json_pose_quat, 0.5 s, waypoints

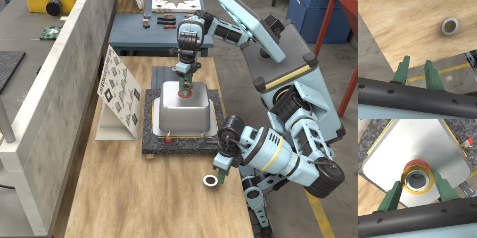R 476 -13 232, 0 0 -100, -50 -86 0, 65. L 371 486 190, 0 0 -100, -53 -85 0, 31. Base. Camera 580 1259 1076, -5 -77 -63, -100 4 3
{"right": {"position": [0.476, -0.013, 0.232], "rotation": [0.002, 0.965, -0.261, 0.001], "gripper": 0.065}, "left": {"position": [0.371, 0.486, 0.190], "rotation": [0.000, 0.962, -0.274, 0.002], "gripper": 0.031}, "base": [0.000, 0.000, 0.000]}

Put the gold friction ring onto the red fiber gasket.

{"right": {"position": [0.476, -0.012, 0.220], "gripper": 0.058}}
